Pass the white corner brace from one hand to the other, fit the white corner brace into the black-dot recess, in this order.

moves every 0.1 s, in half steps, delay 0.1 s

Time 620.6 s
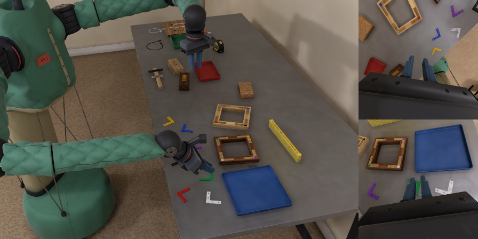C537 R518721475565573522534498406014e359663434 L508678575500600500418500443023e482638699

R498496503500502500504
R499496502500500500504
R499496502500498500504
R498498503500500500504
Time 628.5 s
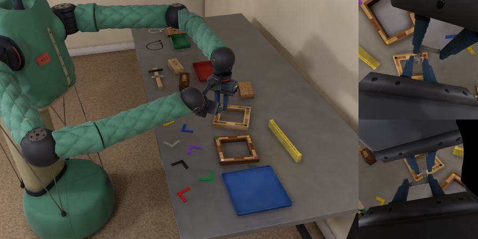C537 R525705542541564565585500447049e388669452 L533707546500600500415500553023e486653665

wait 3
L501496503
L502496504498500499495
hold
L500498504500500500495
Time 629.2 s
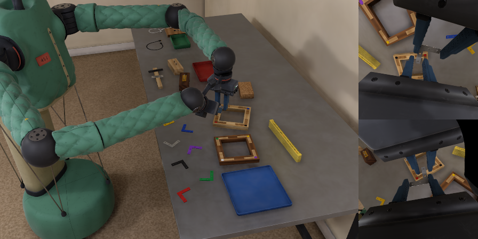C537 R525705542541564565585500447049e388669452 L533707546500600500415500553023e486653665

L499498502500500500495
hold
L498496503500500500495
L498496503500500500496
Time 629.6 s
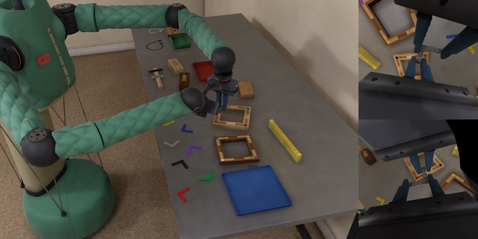C537 R525705542541564565585500447049e388669452 L533707546500600500415500553013e486653665

hold
L499496502500500500497
hold
L499498502500500500497
L499498502500500500497
L498496503500500500497
R498496503500500500512 L498496503500500500497
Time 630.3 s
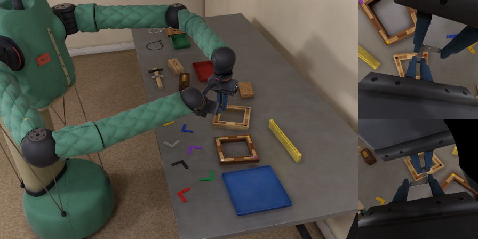C537 R525705542541564565585500447049e388669452 L533707546500600500415500553011e486653665

L499496502500500500497
L497496501500500500497
L497496501500500500497
R497496501 L498498503498500499497
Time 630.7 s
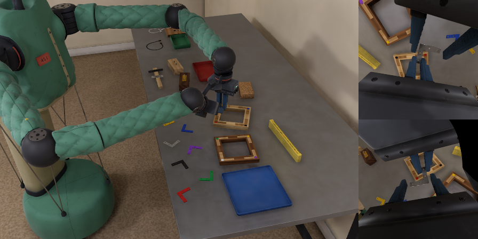C537 R525705542541564565585500447061e388669452 L533707546500600500415500553011e486653665

R495492497 L498498503498500499497
R492486490 L501498503500500500497
R486478482 L508500505502496501497
R479470470 L519506512502492501497
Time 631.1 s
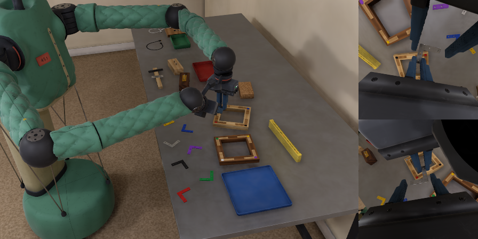C537 R524704540541564565585500447061e386669451 L534707546500600500415500552011e486653665

R469466459 L537516521504486500497
R460466447 L556524528507480500497
R452470437 L569532534509476501504
R445472430 L575538538509474501500
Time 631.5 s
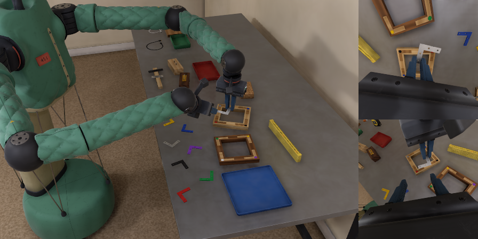C537 R516697530541564565585500447061e378667445 L544712551499600504409497541011e486655663

R442474423 L572538536509476501500e494518442
R439476424e445500470 L561536531508480498500
R442478428e446496473 L543534522507484497500
R449480442 L523534517503490499500
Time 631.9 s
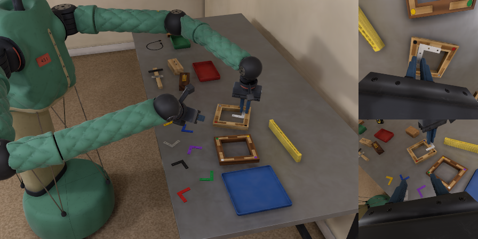C537 R504692513541563565585500447061e363666436 L559721557497599510403494525011e485658656

R465486459 L508532510
R481490478 L501526503
R491494492 L499518502
L499510502
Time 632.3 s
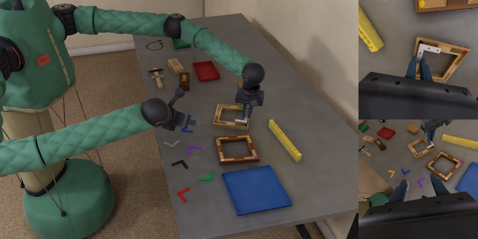C537 R497690504541563565585500447061e353665432 L561729558497599511403494522011e485662654

R499496502
hold
hold
L498496503
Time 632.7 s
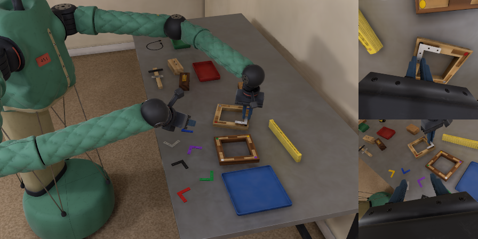C537 R497690504541563565585500447061e352665432 L561729558497599511403494522011e485662654

hold
R498498503
hold
R498498503
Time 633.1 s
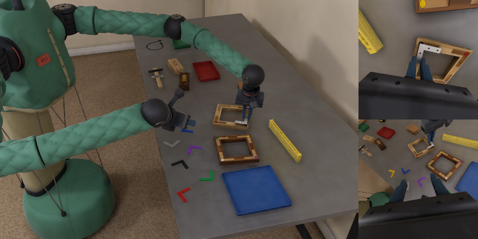C537 R497690504541564565585500447061e353665432 L561729558497599511403494522011e485662654

hold
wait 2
L497500501503500499500
L497504501504500498500
L498506503
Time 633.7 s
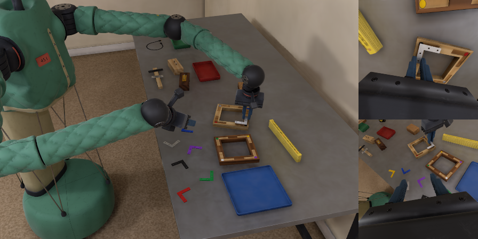C537 R497690504541564565585500447061e353665432 L561730558497599512403494522011e485662653

L500504504
L500502504
L499500502
hold
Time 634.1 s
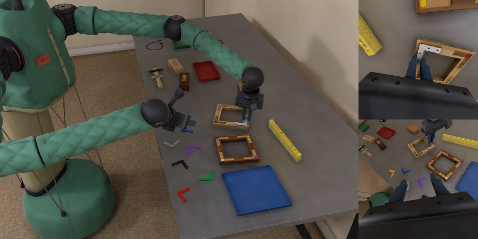C537 R497690504541564565585500447061e353665432 L561731558498599513403495522011e485663653

L498498499
L501498498
hold
L499498502498500499500
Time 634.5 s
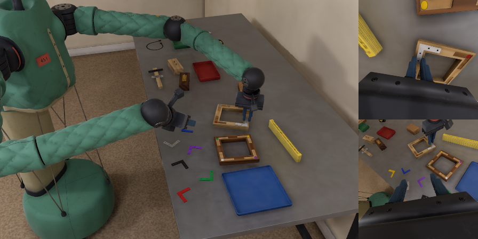C537 R497690504541563565585500447061e353665432 L561731557498599513403495522011e485663651

L497498501496500495500
L497498501495500492500
L499498502494500494500
hold
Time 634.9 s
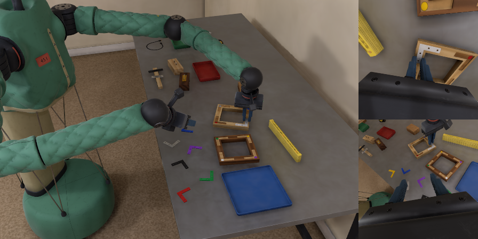C537 R497690504541564565585500447061e353665432 L561732557501599510402499522011e485663654

hold
L499498502500500500510
L498498503500500500509
hold
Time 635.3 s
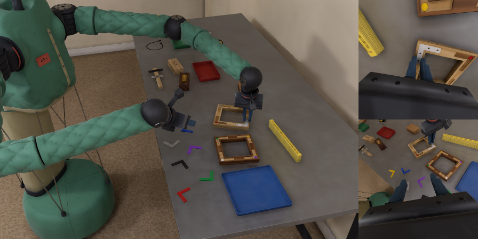C537 R497690504541563565585500447061e353665432 L561732557502600509403499522011e485664655

hold
L499496502
L498492499498500499500
L500490493496500500500
L503490483493500500500
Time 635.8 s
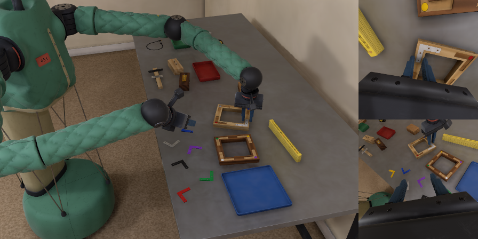C537 R497690504541564565585500447061e353665432 L561731557502600509403500522020e485664655

L507494474489500503500
L506498471489500503500
L504502479492500502500
L502504489
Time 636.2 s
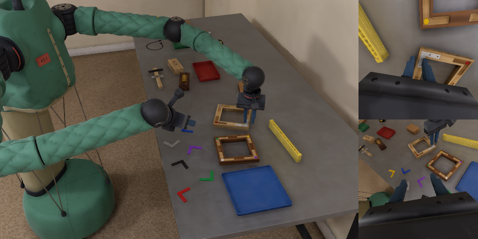C537 R497690504541564565585500447061e353665432 L563731551500600502402500522020e484665651

L501506498
L499504502498500499500
L499500502
L500502500
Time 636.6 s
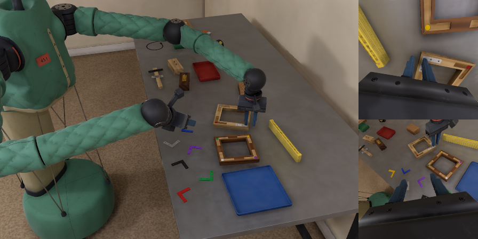C537 R497690504541564565585500447061e353665432 L564732550500600500403500522020e484666650

R501498503
L500502500
hold
hold
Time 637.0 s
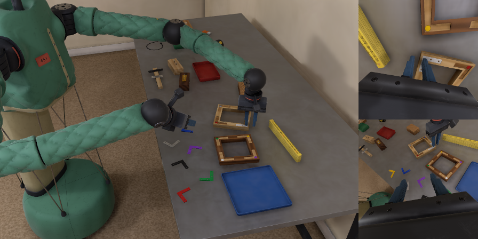C537 R497690504541563565585500447061e353665432 L564732549500600500403500522020e484666648

hold
L498496503
L498490503498500499523
L500476507e497490479
L500460514500500500540e496482483
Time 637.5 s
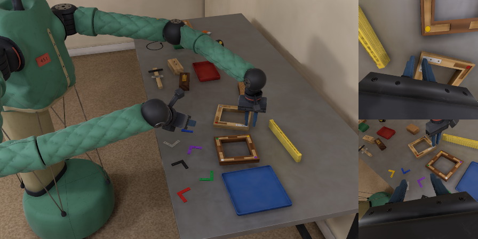C537 R497691504541564565585500447061e353665432 L564732549500600500403500523026e484666649

L500444526
L502438534
L505434541
L505438541
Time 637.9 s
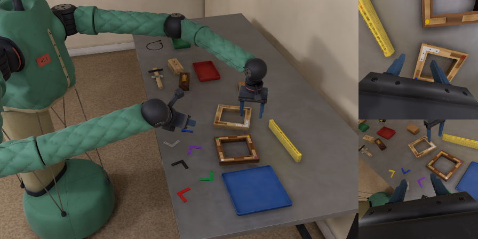C537 R497690504541563565585500447061e353665432 L565721554500600500403500522066e485660654

L503452533
L501466522
L499484509
hold
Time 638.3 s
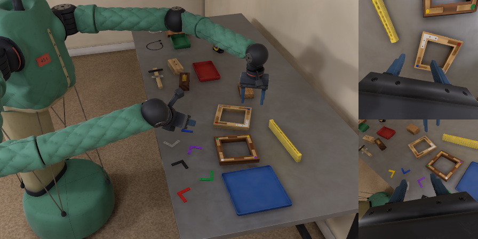C537 R497690504541564565585500447061e353665432 L566711560500600500403500523066e486656660

hold
R498496503
hold
hold
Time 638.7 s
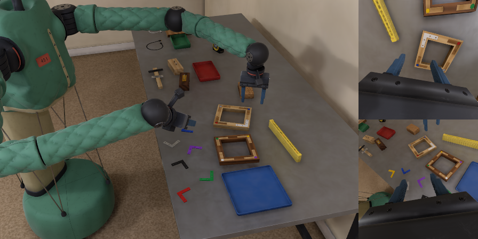C537 R497690504541564565585500447061e353665432 L566711560500600500403500523066e486655660

L498496503
hold
hold
L498498503
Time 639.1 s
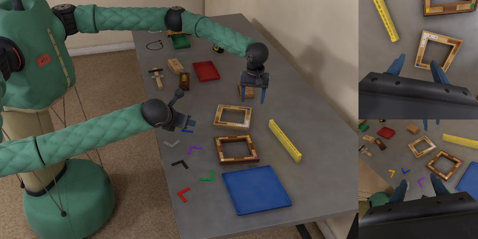C537 R497690504541564565585500447061e353665432 L566711560500600500403500523066e486655661

hold
hold
hold
hold
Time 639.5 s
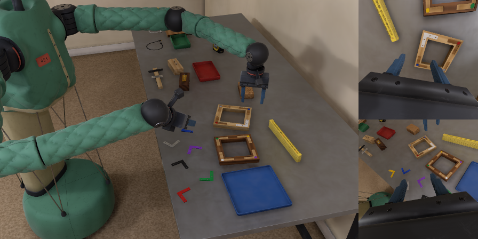C537 R497690504541564565585500447061e353665432 L566711560500600500403500523066e486655661

done
